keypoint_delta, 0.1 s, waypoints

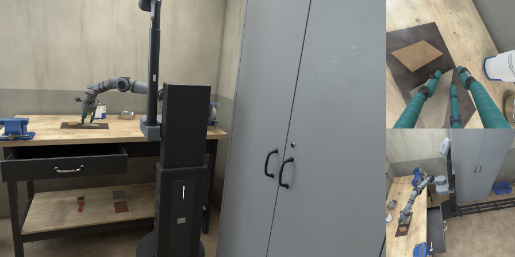R -735 522 1942, -33 80 50, -45 -60 66, 51. Base. Camera 558, 2 26 97, 100 -8 0

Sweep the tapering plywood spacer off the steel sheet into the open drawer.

R514498441508503491509509497 B501500500
